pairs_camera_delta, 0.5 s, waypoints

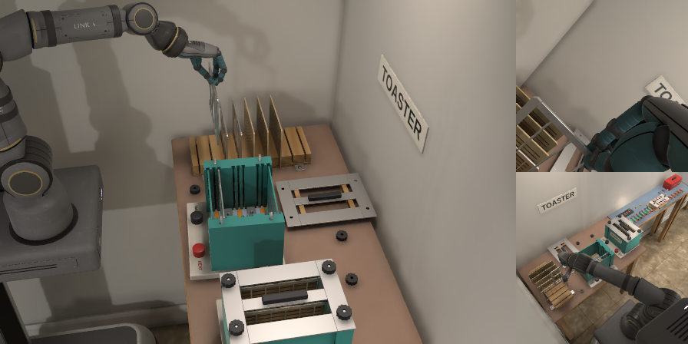R -100 -205 1333, 20 72 67, 97 -25 -2, 0, tips 13 35 104, 18 43 106, 3 44 105. Base. Camera 1009, 0 -76 -65

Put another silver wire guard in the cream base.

position x=+55 y=+141 z=-151 rotation rx=-0.3 ry=+1.4 rz=+1.2 thumb thumb_x=+8 thumb_y=+41 thumb_z=-31 index index_x=-4 index_y=-32 index_z=-22 middle middle_x=+1 middle_y=-16 middle_z=-9 | base forward=+0 left=+0 turn_left=+0.0
